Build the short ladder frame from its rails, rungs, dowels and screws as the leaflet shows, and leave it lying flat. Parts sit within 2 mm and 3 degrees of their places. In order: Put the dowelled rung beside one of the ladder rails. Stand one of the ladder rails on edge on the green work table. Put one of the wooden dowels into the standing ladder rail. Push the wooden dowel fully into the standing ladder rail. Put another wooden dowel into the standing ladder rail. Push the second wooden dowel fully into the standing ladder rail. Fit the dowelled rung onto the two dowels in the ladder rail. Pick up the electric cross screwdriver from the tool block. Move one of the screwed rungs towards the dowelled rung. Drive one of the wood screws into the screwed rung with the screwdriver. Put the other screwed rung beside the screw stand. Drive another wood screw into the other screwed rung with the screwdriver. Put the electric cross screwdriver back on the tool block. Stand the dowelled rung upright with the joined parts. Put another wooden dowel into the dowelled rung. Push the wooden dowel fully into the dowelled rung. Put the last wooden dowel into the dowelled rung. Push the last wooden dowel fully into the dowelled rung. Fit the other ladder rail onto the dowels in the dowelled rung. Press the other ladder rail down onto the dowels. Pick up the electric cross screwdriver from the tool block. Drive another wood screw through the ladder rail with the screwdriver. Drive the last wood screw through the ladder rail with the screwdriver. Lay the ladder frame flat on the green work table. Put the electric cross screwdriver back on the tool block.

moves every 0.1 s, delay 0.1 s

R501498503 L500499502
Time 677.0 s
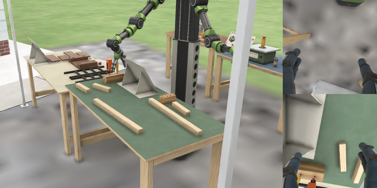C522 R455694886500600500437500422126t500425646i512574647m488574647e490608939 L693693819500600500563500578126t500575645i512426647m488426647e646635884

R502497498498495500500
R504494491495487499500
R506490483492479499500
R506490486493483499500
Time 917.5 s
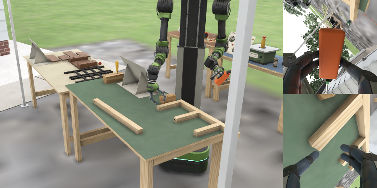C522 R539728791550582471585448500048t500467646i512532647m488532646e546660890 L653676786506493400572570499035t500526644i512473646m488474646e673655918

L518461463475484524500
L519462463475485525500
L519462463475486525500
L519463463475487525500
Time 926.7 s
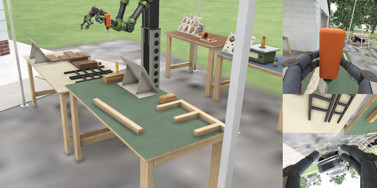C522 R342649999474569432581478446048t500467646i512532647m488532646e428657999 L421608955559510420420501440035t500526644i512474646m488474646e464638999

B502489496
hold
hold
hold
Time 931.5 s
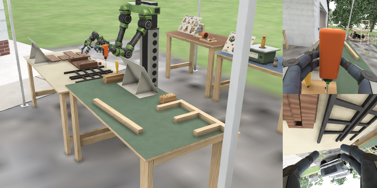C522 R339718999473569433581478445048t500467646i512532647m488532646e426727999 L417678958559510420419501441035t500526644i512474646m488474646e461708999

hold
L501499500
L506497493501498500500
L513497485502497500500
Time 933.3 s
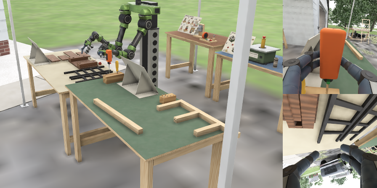C522 R339719999473569433581478445048t500467646i512532647m488532646e426727999 L426687947558511419419501442035t500527645i512475646m488475645e467710999

L501510501
L502516502500502499500
L501515502
L501516502
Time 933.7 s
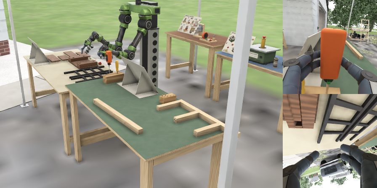C522 R339719999473569433581478445048t500467646i512532647m488532646e426727999 L426691947557510419418502443035t500528645i512475646m488476645e468712999

L501516501
L501521501
L501525501
L501527501
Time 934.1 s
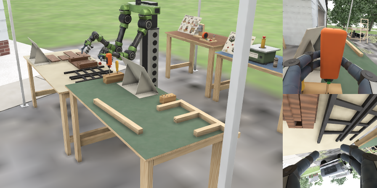C522 R339719999473569433581478445048t500467646i512532647m488532646e426727999 L426698947557510418418502443035t500528645i512475646m488476645e470713999

L501525501
L500519501
L501513502
L500506502
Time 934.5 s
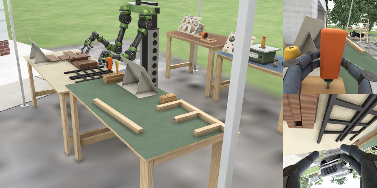C522 R339719999473569433581478445048t500467646i512532647m488532646e426727999 L426706947557510418418502443035t500528645i512475646m488476645e471714999

hold
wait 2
L501499501t500481494i500515496m500516495
Lt500501500i500501500m500501500
Lt500501500i500499500m500499500
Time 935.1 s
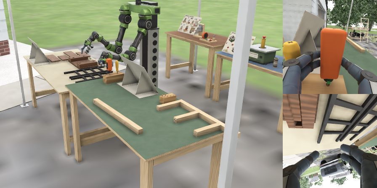C522 R339719999473569433581478445048t500467646i512532647m488532646e426727999 L426708947557510418418502443036t500528645i512475646m488475645e471714999

Lt500502500i500497500m500497500
Lt500502500i500496500m500497500
Lt500507500i500492500m500492500
Lt500511500i500488501m500488501
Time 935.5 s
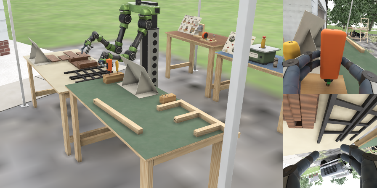C522 R339719999473569433581478445048t500467646i512532647m488532646e426727999 L426708947557510418418502443043t500532646i512471646m488472645e471714999

Lm500489501
Li500493500
hold
Lm500498500
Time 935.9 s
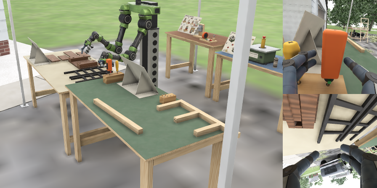C522 R339719999473569433581478445048t500467646i512532647m488532646e426727999 L426708947557510418418502443064t500542646i512460647m488460646e471714999

hold
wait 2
L494498511
L487496521
L479494533
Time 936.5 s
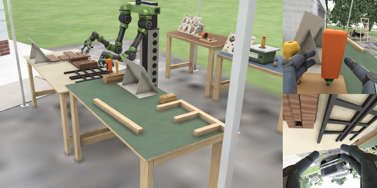C522 R339719999473569433581478445048t500467646i512532647m488532646e426727999 L425708949557510418418502443066t500542646i512459646m488459646e470715999

L474493539501499500500t500497500i500503500m500503500
L466492541511499497500t500493499i500505500m500505500
L459491539521500494500t500498500i500502500m500502500
L452490537530504491500t500491499i500507500m500507500
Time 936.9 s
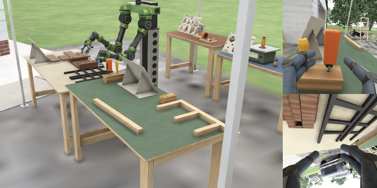C522 R339719999473569433581478445048t500467646i512532647m488532646e426727999 L415706961557515419418507443059t500538645i512462646m488462646e464713999

L449492536533509491500t500502500i500499500m500499500
L447492536534514492500i500499500m500499500
L447493535533518493500
L447493534531521496500
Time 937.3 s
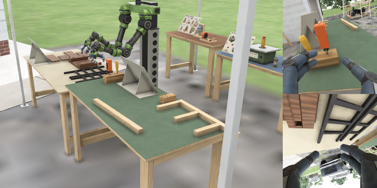C522 R339719999473569433581478445048t500467646i512532647m488532646e426727999 L397704973551539424415535460058t500538645i512463646m488463646e452703999

L448494533529524498500
L448494531529526502500
R503499501 L448494529529528505500
R511500501500500501500 L449494526529529510500
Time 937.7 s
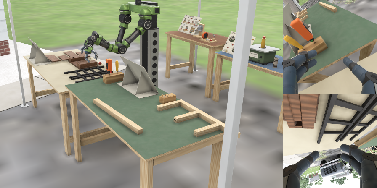C522 R339719999473569433581478445048t500467646i512532647m488532646e426727999 L378703984531564430410544500060t500539645i512462646m488462646e444693999

R521501502501499502500 L452496523528530514500
R535502503501498503500 L459498519528530517500
R545501504502498503500 L466500515527531519500
R551501506501498503500 L473500514524532519500
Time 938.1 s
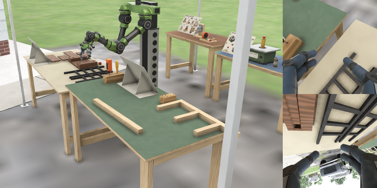C522 R347719999472569433582481446048t500467646i512532647m488532646e434729999 L360703993497587450413523544060t500539645i512462646m488462646e443686999

R550500507501498502500 L479500514520532519500
R544500507500497501500 L485499514514529516500
R535500506 L490498513509524513500
R521500504 L494498509505515508500
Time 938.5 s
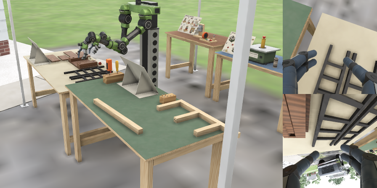C522 R363719999472569433584483448048t500467646i512532647m488532646e444731999 L351703998465591477434494575060t500539645i512462646m488462646e446683999

hold
hold
L501500500
R501499501500500501500
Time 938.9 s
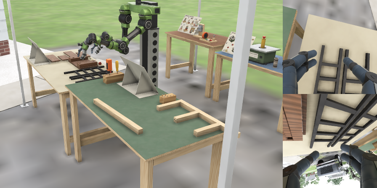C522 R367719999473569433584483449048t500467646i512532647m488532646e446731999 L350702999459589483442488580060t500539645i512462646m488462646e446682999

R501499501
hold
hold
hold
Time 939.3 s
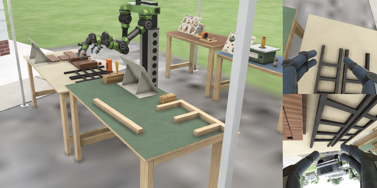C522 R367719999472569433584484449048t500467646i512532647m488532646e446731999 L350702999459589483442488580060t500539645i512462646m488462646e446682999

L501500501
L501500501
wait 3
R501495501e499496499 L501495501e499494499
R501488501e499489499 L501488501e499487499
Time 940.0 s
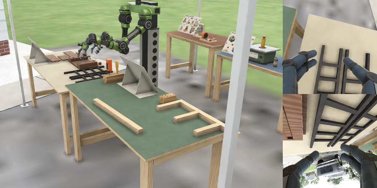C522 R367719999472569433584484449048t500467646i512532647m488532646e446731999 L350703999459589483442488580060t500539645i512462646m488462646e447682999

R501478500e498481498 L501478501e499478499
R501471500e496475497 L501470501e499472498
R501468501e496473496 L501467501e499470498
R500471501e497473498 L501470501e499471499
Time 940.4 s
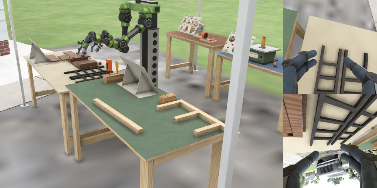C522 R367712999472569433584484449048t500467646i512532647m488532646e445724999 L350695999459589483442488580060t500539645i512462646m488462646e446674999

R500473501e498474499 L501472501500501500500e499472499
R500474501e499474499 L501474501e499472499
R501474501e499474499 L501474501e500473499
R501475501e499474500 L501474501e500473500
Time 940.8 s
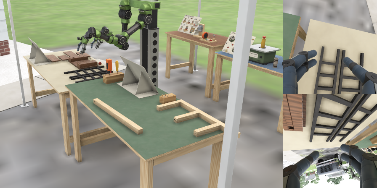C522 R367702999472569433584484449048t500467646i512532647m488532646e445715999 L350686999458589483442488581060t500539645i512462646m488462646e446665999

R501477501e501474501 L501476501e500474500
R501482501e503476503 L501481501e500477500
Re502484502
hold
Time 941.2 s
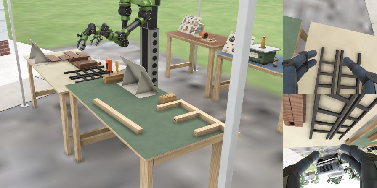C522 R367695999472569433584484449048t500467646i512532647m488532646e446707999 L350678999458589483442488581060t500539645i512462646m488462646e447658999

hold
hold
hold
hold
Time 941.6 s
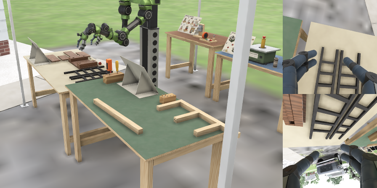C522 R367695999472569433584484449048t500467646i512532647m488532646e446707999 L350678999459590484442488581060t500539645i512462646m488462646e447658999

hold
B500503500
B499509500
B498515500
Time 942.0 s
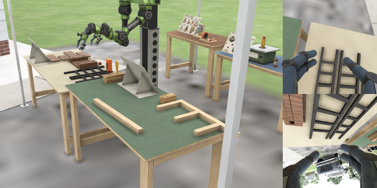C522 R367695999472569433584484449048t500467646i512532647m488532646e447707999 L350678999459590483442488581060t500539645i512462646m488462646e447658999

B497521500
R503498498 B497528500
B496534499
B496538499
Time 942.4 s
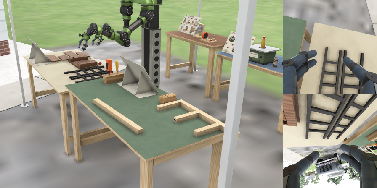C522 R375695999472569433584484449048t500467646i512532647m488532646e454707999 L357678991459589483442488581060t500539645i512462646m488462646e454658999

B495543499
B495548500
B494553500
B493557500
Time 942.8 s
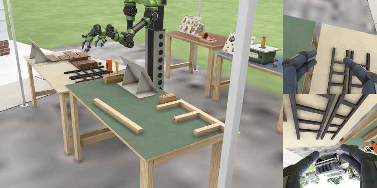C522 R387695999472569433584484448048t500467646i512532647m488532646e466707999 L369678975459589483442488581060t500539645i512462646m488462646e466658999

B493561499
B493565499
B492567499
B492569499
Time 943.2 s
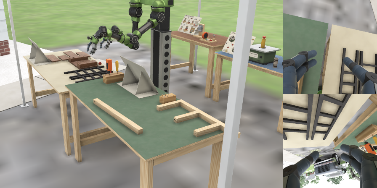C522 R403695999472569433584484448048t500467646i512532647m488532646e483707999 L386678955459589484443488581060t500539645i512462646m488462646e483658999

B492571500
B492573500
B491574499
B491574499
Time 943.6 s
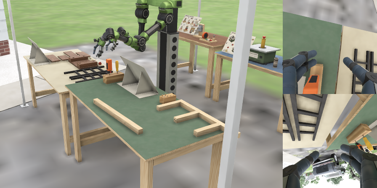C522 R422695999472569433584484448048t500467646i512532647m488532646e502707999 L404678931458589484443488581060t500539645i512462646m488462646e501658978

B491574499
B492574499
B492572499
B492570500
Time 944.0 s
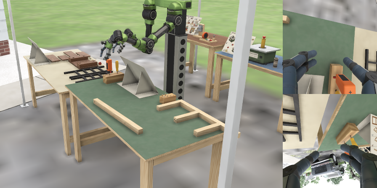C522 R441694999471569433584484448048t500467646i512532647m488532646e521707999 L423678907458589484443488581060t500539645i512462646m488462646e520657954

B492568500
B493566499
B493562499
B493559499
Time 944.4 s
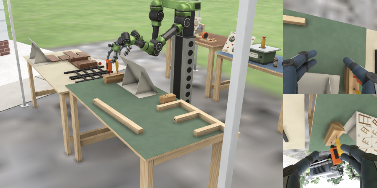C522 R458694997471569433584484448048t500467646i512532647m488532646e538706999 L440678885458589484443488581060t500539645i512462646m488462646e537657932

B493555500
B494550500
B495545500
B496541499
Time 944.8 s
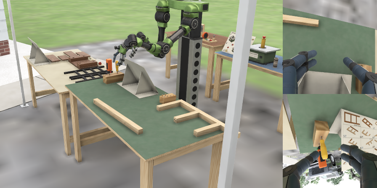C522 R472694981471569433584484448048t500467646i512532647m488532646e551707999 L454678868458589484443488581060t500539645i512462646m488462646e550657915

B496535499
B496529500
B497524500
B498518500
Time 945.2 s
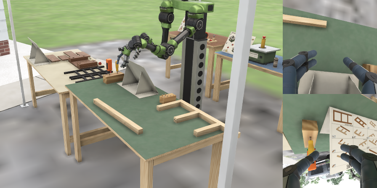C522 R480694970471569433584484447048t500467646i512532647m488532646e560707999 L461678858458589484443488581060t500539645i512462646m488462646e558657905

B499511500
B499505500
B500504500
B499507500
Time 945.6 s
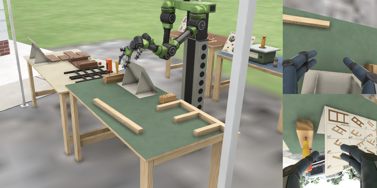C522 R481695968471569433584484447048t500467646i512532647m488532646e562707999 L463678856458589484443488582060t500539645i512462646m488462646e560657902

B499512500
B498519499
B497525500
R502499498500500500500 B496531500
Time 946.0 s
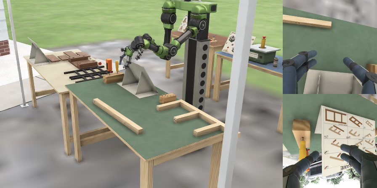C522 R486695963471569433584484447048t500467646i512532647m488532646e566707999 L467678851458589484443488582060t500539645i512462646m488462646e565658897

R502499499 B496536500
B495541500
B494546500
B494550500
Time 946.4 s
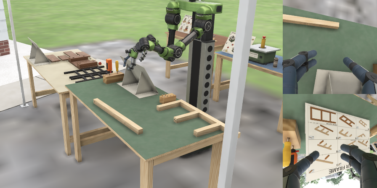C522 R496695950471569433584483448048t500467646i512532647m488532646e576707999 L478678838458590484443488582060t500539645i512462646m488462646e575658883

B494555499
B493559500
B492562500
B492565500
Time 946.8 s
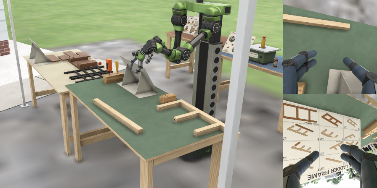C522 R511695931471569433583484447048t500467646i512532647m488532646e591707999 L493678818458590484443488582060t500539645i512462646m488462646e590658864

B492568500
B492570500
B492572500
B491573500
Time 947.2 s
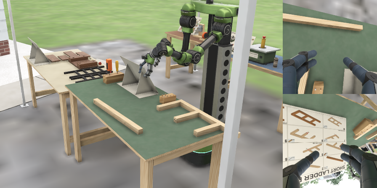C522 R529694908471569433583484447048t500467646i512532647m488532646e609707983 L511678795458589484443488582060t500539645i512462646m488462646e608658841

B491574500
B491574500
B491574499
B491573499
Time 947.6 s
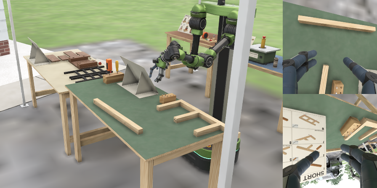C522 R549694883471569433583484447048t500467646i512532647m488532646e629707958 L530678771458589484443488582060t500539645i512462646m488462646e627658817

B492571500
B492570500
B492568500
B492565500
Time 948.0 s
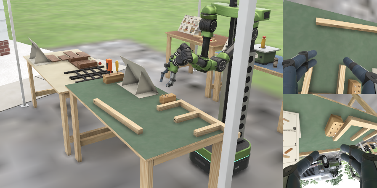C522 R567695860471569433583484447048t500467646i512532647m488532646e647707935 L548678748458589484444488582060t500539645i512462646m488462646e645657794

B493561500
B493558500
B493555500
B494550500
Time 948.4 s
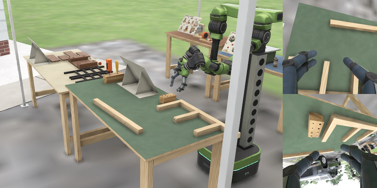C522 R582694840471569433583484447048t500467646i512532647m488532646e662707915 L563678728458589484444488582060t500539645i512462646m488462646e660657774

B495545500
B495541500
B496536500
B496530500
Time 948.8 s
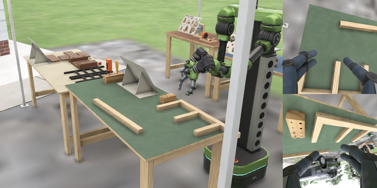C522 R593694826471569433583484447048t500467646i512532647m488532646e673707901 L574678714458589484444488582060t500539645i512462646m488462646e671657760

B497524500
B498518500
B499512500
B499506500
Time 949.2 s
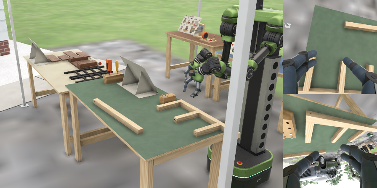C522 R598694820471569433583484447048t500467646i512532647m488532646e678707895 L579678708458589484444488582060t500539645i512462646m488462646e676657754

hold
hold
hold
hold
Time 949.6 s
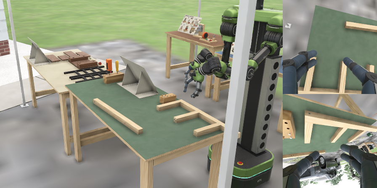C522 R598694820471569433583484447048t500467646i512532647m488532646e678707895 L579678708458589484444488582060t500539645i512462646m488462646e677657754

hold
L501507509500501498500
L501516519500501496500
L501528533500502493500
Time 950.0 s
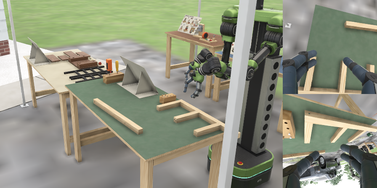C522 R598694820471569433583484447048t500467646i512532647m488532646e678707895 L579680710460590485444489582060t500539645i512462646m488462646e676659755

L502534542501503492500
L503538548501503491500
L504538550502503491500
L505539551502502491500
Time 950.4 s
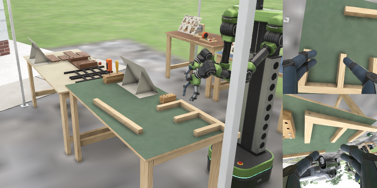C522 R598694820471569433583484447048t500467646i512532647m488532646e678707895 L580693725469594487446494584060t500539645i512462646m488462646e676666763

L506540551502502492500
L506542550501502493500
L506543548501502494500
L506546544500502496500
